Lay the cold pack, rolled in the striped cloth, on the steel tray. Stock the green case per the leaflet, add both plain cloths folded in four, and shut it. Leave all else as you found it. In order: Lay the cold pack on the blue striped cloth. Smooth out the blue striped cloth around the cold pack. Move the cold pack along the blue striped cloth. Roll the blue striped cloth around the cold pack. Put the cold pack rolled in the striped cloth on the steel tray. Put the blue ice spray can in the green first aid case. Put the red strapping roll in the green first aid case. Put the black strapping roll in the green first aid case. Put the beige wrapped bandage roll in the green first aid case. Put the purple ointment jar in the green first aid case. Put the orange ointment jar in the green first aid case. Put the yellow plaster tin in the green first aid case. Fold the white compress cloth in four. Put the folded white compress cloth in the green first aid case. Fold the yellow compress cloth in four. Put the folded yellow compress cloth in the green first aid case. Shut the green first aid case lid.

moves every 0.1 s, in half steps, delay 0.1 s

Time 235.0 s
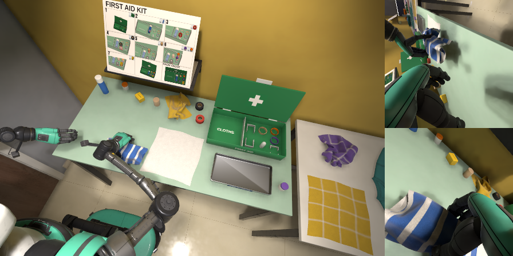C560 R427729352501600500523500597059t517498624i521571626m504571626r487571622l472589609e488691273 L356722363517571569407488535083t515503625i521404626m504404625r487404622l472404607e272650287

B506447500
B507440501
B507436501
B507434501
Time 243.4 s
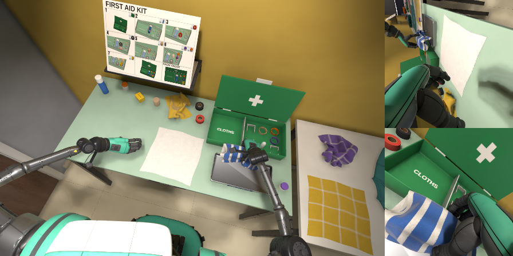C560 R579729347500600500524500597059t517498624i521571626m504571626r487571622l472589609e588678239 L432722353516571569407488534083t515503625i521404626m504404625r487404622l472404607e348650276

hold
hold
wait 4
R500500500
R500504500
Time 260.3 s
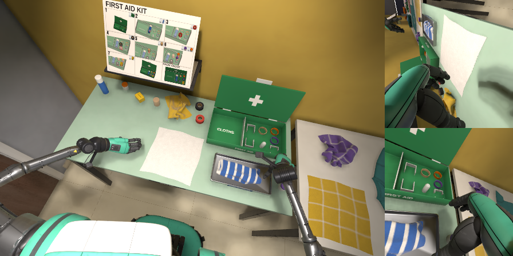C560 R601705319500600500566500575096t515488623i521604625m504607625r487607621l472605602e594661215 L432722353516571569407488534092t515506624i523399625m505401626r487428617l474418611e348650276

Li501497499r502521459l504533452
Ll501507464
Lr500501495l500498487
Lr500500498l501499497
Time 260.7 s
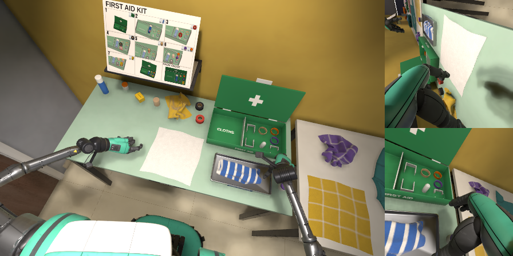C560 R601705319500600500566500575096t515488623i521604625m504607625r487607621l472605602e594661215 L432722353516571569407488534096t515512623i524397625m507393626r490460570l479462563e348650276

Lr500500498l500500498
Ri501502499r500496501 Ll500500498
Ri502502499m501499500r500475500l501487506 Lr500500498
Rr501441480l505457504 Lr500500498
Ri502503499m502500500r503439454l507437481
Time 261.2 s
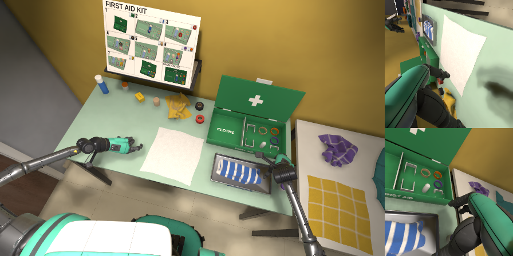C560 R601705319500600500566500575096t515488623i522602625m505607625r487591622l472597606e594661215 L432722353516571569407488534096t515512623i524397625m507393626r490460568l479462560e348650276

Rr503462450l506450455 Lr500499499l500499499
Rl503478458
Rl501498475
Rl501500494
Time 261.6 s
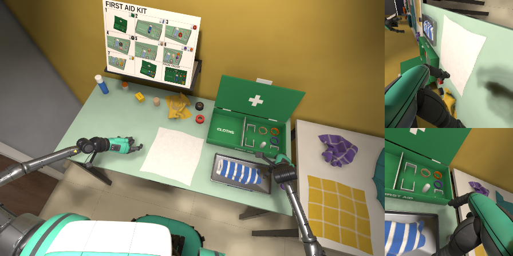C560 R601705319500600500566500575096t515488623i523603625m506607625r490540570l479538564e594661215 L432722353516571569407488534096t515512623i524397625m507393626r490460566l478461559e348650276

Rr500500498l501500498
Rr500500498l500500498 B501503500
Rr500500498 B502510498
Rr500500498 B504519496
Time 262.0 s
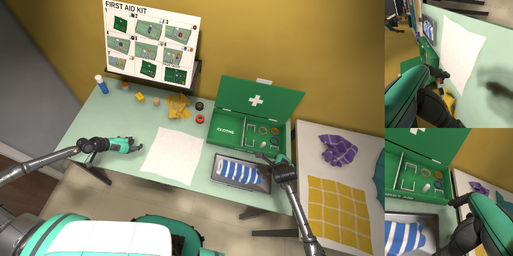C560 R600705319499600501567500575096t515488623i523603625m506607625r490539568l479538560e592661215 L431722354516571569407487534096t515512623i524397625m507393626r490460566l478461559e347650278

R492496502l500501499 B507529495
B510539494
Rr500501499 B511547492
B513553491
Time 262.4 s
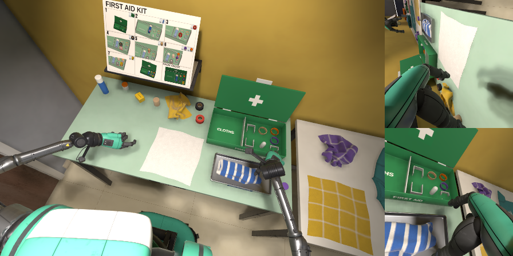C560 R587705324499600500568500573096t515488623i523604625m506607625r490540567l478539559e578661220 L419722362517571569408487536096t515512623i524397625m507393626r490460566l478461559e334650287

B514559490
B515563489
B516566488
B517568488
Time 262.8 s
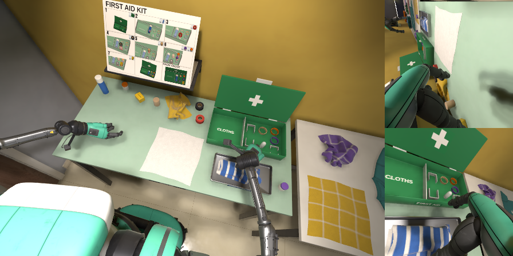C560 R569705331500600500570500572096t515488623i523604625m506607625r490540566l478539559e560661226 L402722374519571568409488539096t515512623i524397625m507393626r490460566l478461559e317650299

B516568489
B516566489
B515562489
B514558490
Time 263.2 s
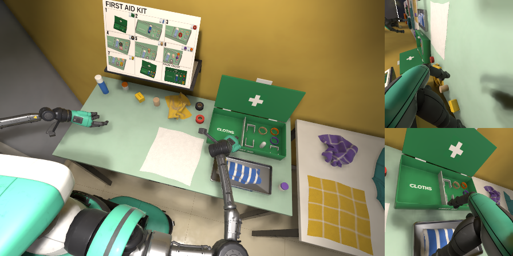C560 R544704342500600500573500569096t515488623i523604625m506607625r490540566l478539559e528661239 L378722391522571567410488542096t515512623i524397625m507393626r490460566l478461559e289650322

B512552491
B511544492
B509536494
B506527496
